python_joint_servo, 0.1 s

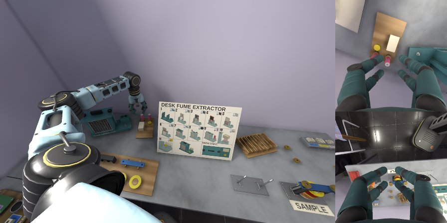R joints -11 124 4 85 -56 85 64, 433 -497 323, 0 0 -100, -41 91 0, 15, tips 19 -16 131, 19 16 131, -19 16 131, -19 -15 131. L joints 58 79 -60 83 84 -88 -33, 449 517 143, 0 1 -100, -81 59 0, 31, tips 19 23 131, 19 -24 131, -19 -24 131, -19 24 131. Torso joints 737. Base. Head 36 42. Camera 121 49 624, 60 44 -67, 59 -81 0
right.servo_j([-0.193, 2.171, 0.067, 1.477, -0.971, 1.488, 1.110])
right.gripper.move(0.015)
right.move_thumb(0.019, -0.016, 0.131)
right.move_index(0.019, 0.016, 0.131)
right.move_middle(-0.019, 0.016, 0.131)
right.move_ring(-0.019, -0.015, 0.131)
left.servo_j([1.008, 1.379, -1.039, 1.449, 1.464, -1.534, -0.583])
left.gripper.move(0.031)
left.move_thumb(0.019, 0.023, 0.131)
left.move_index(0.019, -0.024, 0.131)
left.move_middle(-0.019, -0.024, 0.131)
left.move_ring(-0.019, 0.024, 0.131)
torso.move(0.737)
base.move(0.000, 0.000, 0.000)
head.move(0.627, 0.732)

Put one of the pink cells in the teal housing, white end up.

right.servo_j([-0.193, 2.170, 0.066, 1.480, -0.972, 1.485, 1.111])
right.move_thumb(0.019, -0.015, 0.131)
right.move_ring(-0.019, -0.016, 0.131)
left.servo_j([1.028, 1.374, -1.098, 1.415, 1.476, -1.493, -0.093])
torso.move(0.739)
